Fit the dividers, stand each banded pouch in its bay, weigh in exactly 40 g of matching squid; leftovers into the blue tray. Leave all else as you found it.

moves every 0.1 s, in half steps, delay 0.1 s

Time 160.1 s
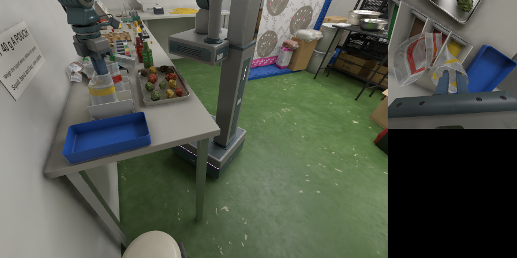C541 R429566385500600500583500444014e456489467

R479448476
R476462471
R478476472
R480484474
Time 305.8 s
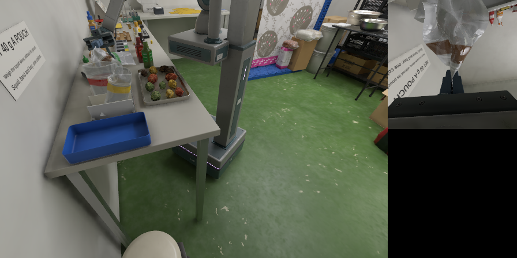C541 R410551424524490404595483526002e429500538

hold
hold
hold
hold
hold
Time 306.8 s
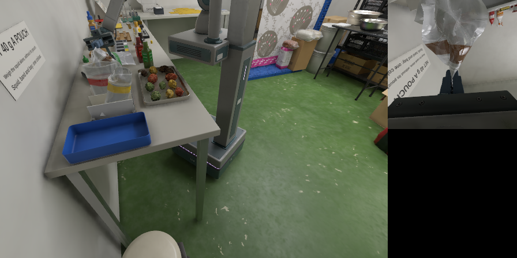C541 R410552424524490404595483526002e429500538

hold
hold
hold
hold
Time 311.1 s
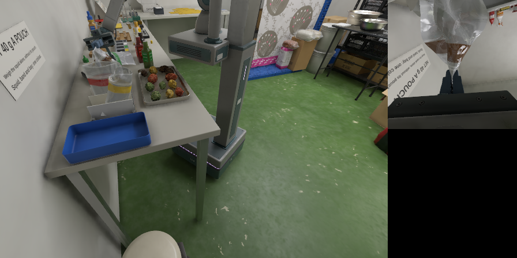C541 R410552424524490404595483526002e429500538

hold
hold
R502502499502500501500
R504516491511500505500
R507532481519500507500
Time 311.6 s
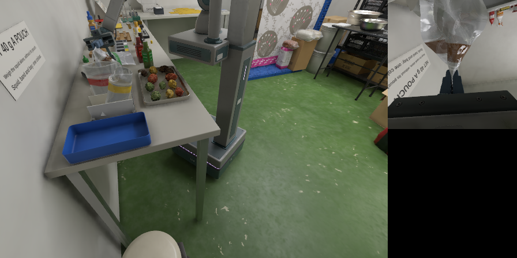C541 R410552424524490403595483526002e429500538

R507542481517500506500e499494471
R505544489e495512478
R503530497
hold
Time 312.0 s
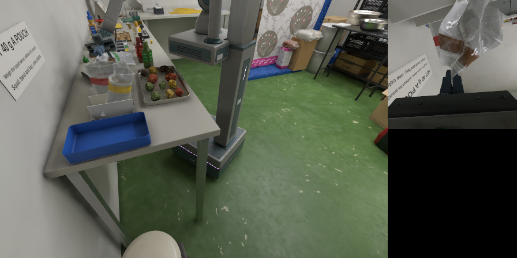C541 R411559421525500403596485524002e429499534

hold
hold
hold
hold
hold
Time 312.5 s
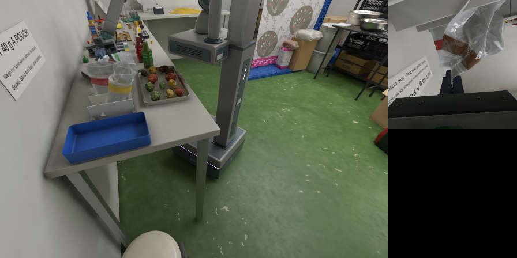C541 R411561421524501403596485524002e429500533

hold
hold
hold
hold
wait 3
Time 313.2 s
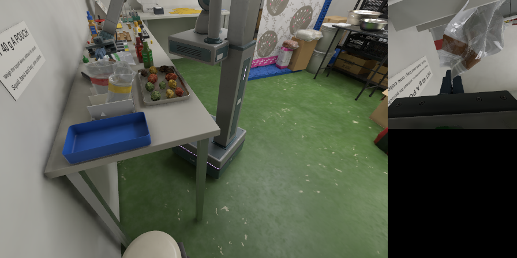C541 R411561421524501403596485524002e429500533

hold
hold
hold
hold
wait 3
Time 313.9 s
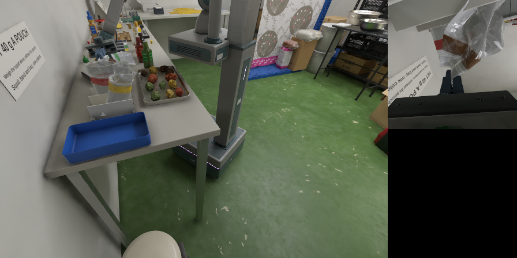C541 R411561421524501403596485524002e429500533

hold
hold
hold
hold
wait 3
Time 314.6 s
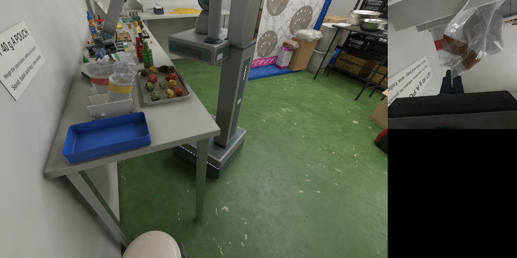C541 R411561421524501403596485524002e429500533

hold
hold
hold
hold
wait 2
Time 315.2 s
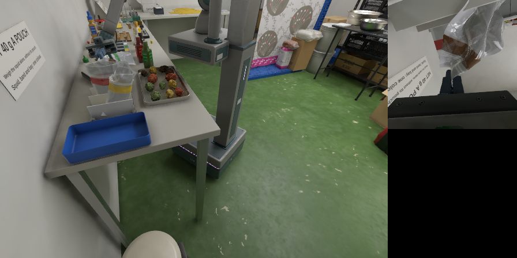C541 R411561421524501403596485524002e429500533

hold
hold
hold
hold
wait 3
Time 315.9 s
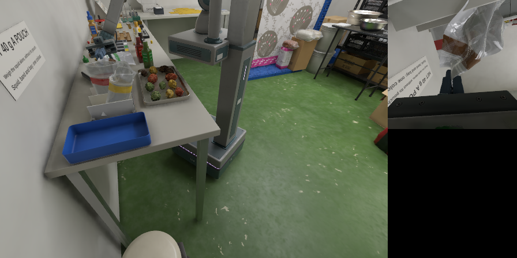C541 R411561421524501403596485524002e429500533

hold
hold
hold
hold
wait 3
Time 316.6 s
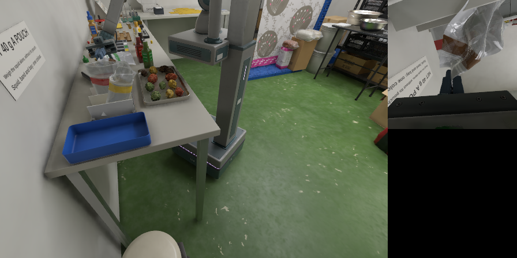C541 R411561421524501403596485524002e429500533

hold
hold
hold
hold
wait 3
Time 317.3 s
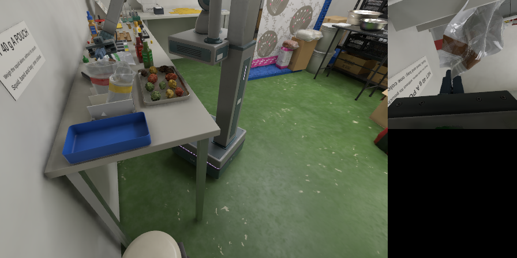C541 R411561421524501403596485524002e429500533

hold
hold
hold
hold
R505472514491500502500
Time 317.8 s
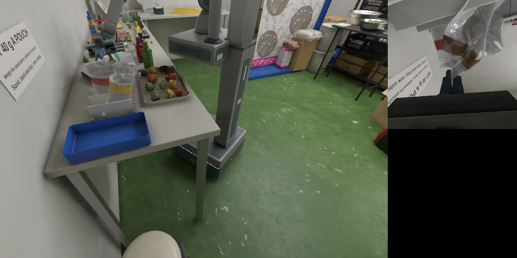C541 R411561421524501403596485524002e429500533

R508442525483498504500
R505428528480498505500
R499436520484500504500
R496462509
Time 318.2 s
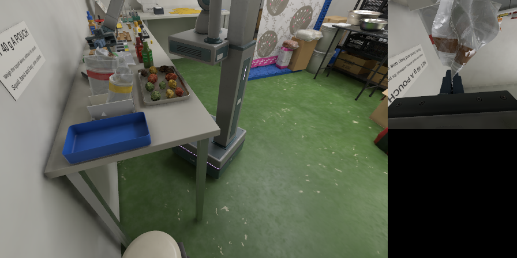C541 R412550425525491404596490526002e429498539

R497484503
hold
hold
hold
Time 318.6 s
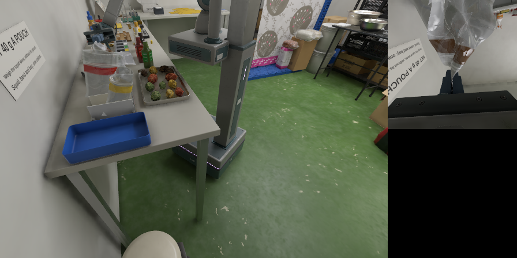C541 R411547426525489404596491526002e430496541

hold
hold
hold
hold
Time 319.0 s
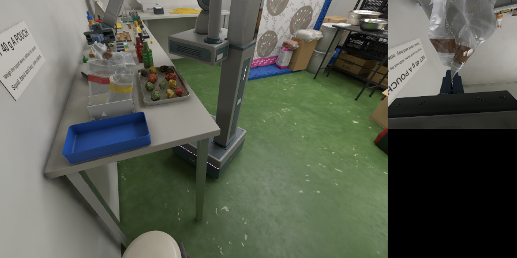C541 R412547426525489404596491526002e430496540

hold
hold
hold
hold
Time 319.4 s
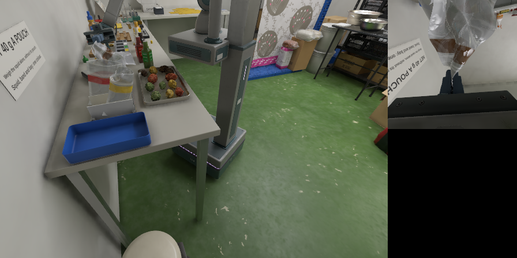C541 R412547426525489404596491526002e430496540

hold
hold
hold
hold
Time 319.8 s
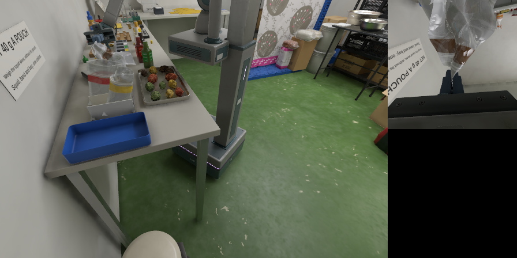C541 R412547426525489404596491526002e430496540

hold
hold
hold
hold
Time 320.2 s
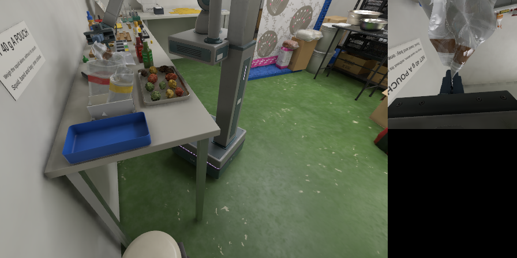C541 R412547426525489404596491526002e430496540

hold
hold
hold
hold
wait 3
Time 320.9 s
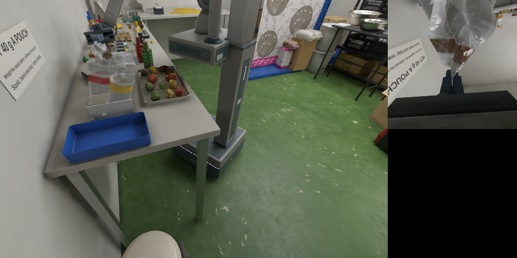C541 R412547426525489404596491526002e430496540

hold
hold
hold
hold
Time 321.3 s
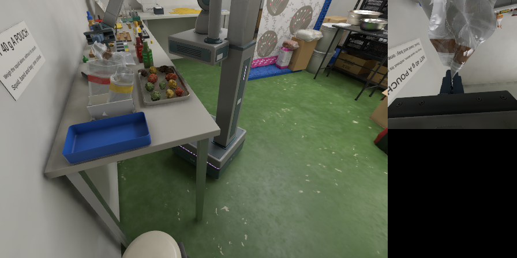C541 R412547426525489404596491526002e430496540

hold
hold
hold
hold
hold
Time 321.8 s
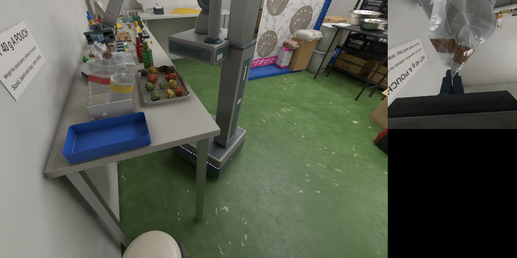C541 R412547426525489404596491526002e430496540

hold
hold
hold
hold
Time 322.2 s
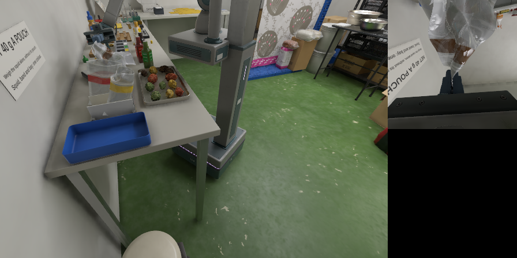C541 R412547426525489404596491526002e430496540

hold
hold
hold
hold
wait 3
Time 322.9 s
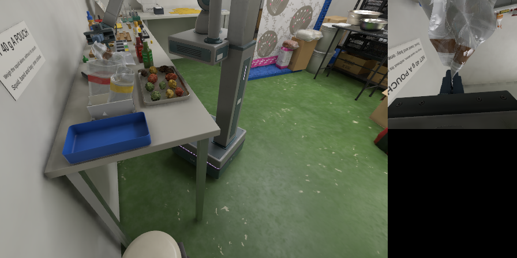C541 R412547426525489404596491526002e430496540

hold
hold
hold
hold
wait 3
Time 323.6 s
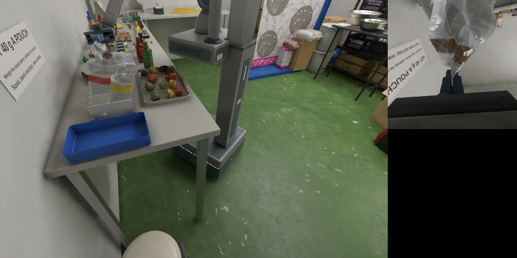C541 R412547426525489404596491526002e430496540

hold
hold
hold
hold
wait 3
